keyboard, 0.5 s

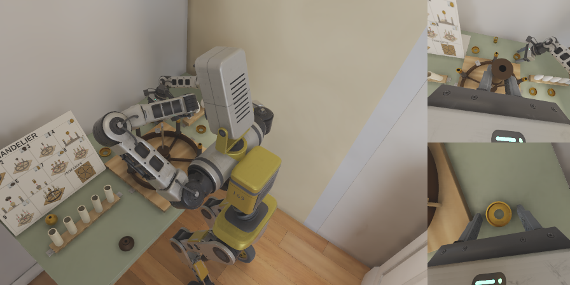R -233 1128 1183, -36 88 -32, -68 -1 74, 76. L -145 823 895, -56 67 49, 66 0 75, 25. Base. Camera 1147, 6 74 67, 100 -8 0

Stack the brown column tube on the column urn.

L> d4 f12 w2 e1 x10
